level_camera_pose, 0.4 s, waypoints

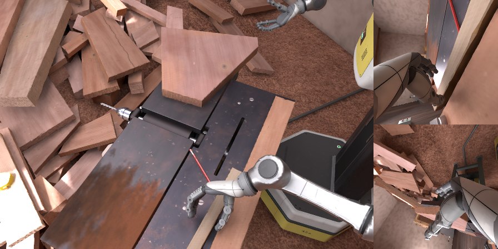R 364 831 1292, -98 -21 -4, -21 97 -12, 104, tips 9 -10 133, 25 113 135, 7 113 135, -11 113 131. L 54 844 314, -36 69 -62, 86 0 -50, 63, tips 12 -11 134, 24 -91 136, 6 -89 135, -11 -90 131. Camera 1678, 0 79 61, 100 0 0
R591708573402479496479597488104t500500500i500500500m500500500r500500500 L513711328464569438586500450063t500500500i500500500m500500500r500500500

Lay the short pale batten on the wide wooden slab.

L513715329464569438586500449057t500497500i500503500m501501500r500501500
